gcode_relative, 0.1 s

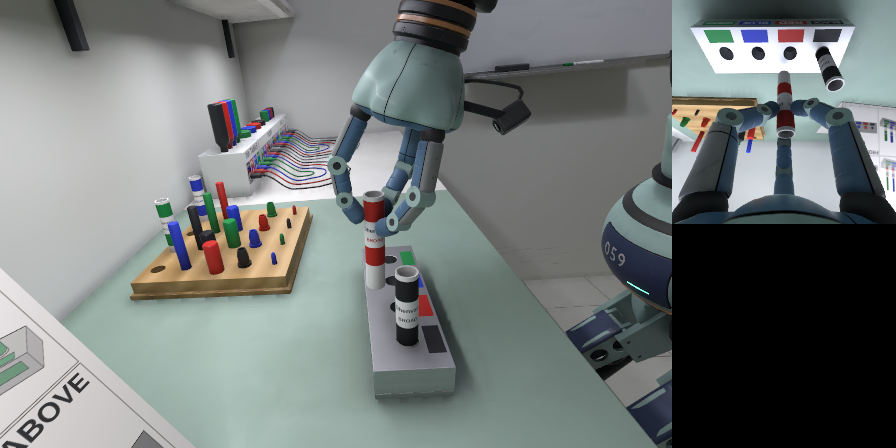R 458 196 141, 32 0 -95, 47 87 16, 16, tips 0 -15 146, 15 8 146, -14 8 145. Base. Camera 475 514 277, 6 -91 -41, -100 -3 -9

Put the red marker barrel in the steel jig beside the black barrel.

G91 G1 X-7.0 Y3.1 Z-3.9 A0.0 B0.0 C0.0 S1.0
